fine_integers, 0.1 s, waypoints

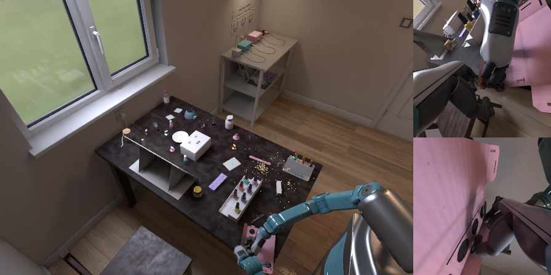R 500 7 751, 69 12 -71, -16 99 1, 21, tips 15 21 106, 17 72 107, 6 43 74. L 492 71 757, -4 4 -100, -72 69 6, 22, tips 17 -21 106, 16 -73 108, 6 -44 74. Base. Camera 454 541 2058, 31 -64 -71, -90 -44 0
49971,698,75148,-1846,23581,865,2146,1511,2117,10611,1674,7179,10679,619,4348,7403,49159,7111,75726,12197,-28713,-839,2227,1680,-2110,10630,1637,-7315,10828,630,-4359,7433,0,0,0

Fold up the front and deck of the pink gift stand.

49768,578,74158,-1899,23678,734,2203,1855,2111,10690,1630,7337,10888,621,4338,7405,48947,6878,76134,10826,-29303,-715,2200,1648,-2108,10637,1661,-7234,10772,626,-4346,7497,-69,27,-6
